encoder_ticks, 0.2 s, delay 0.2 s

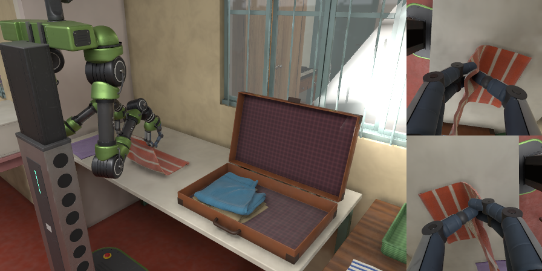R joints -26 -18 140 -23 -86 -150, 364 -133 983, 3 0 -100, -98 18 -3, 0, tips 0 -3 140, 12 0 142, -12 9 146. L joints -26 -18 140 -23 -86 -150, 364 132 983, 3 0 -100, 98 17 3, 0, tips 0 4 141, 12 -5 144, -12 -8 144. Torso joints 681. Base. Camera -662 -1357 1699, 69 61 -39, 65 -76 -2
1755,1839,3645,1789,1069,344,0,0,-3,140,12,0,142,-12,9,146,1753,1842,3643,1790,1067,344,0,0,4,141,12,-5,144,-12,-8,144,681,0,0,2048

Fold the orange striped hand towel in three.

1754,1845,3652,1789,1056,339,0,0,16,127,12,-13,135,-12,-14,134,1754,1846,3650,1791,1057,339,0,0,-17,127,12,12,134,-12,12,135,721,0,0,2048
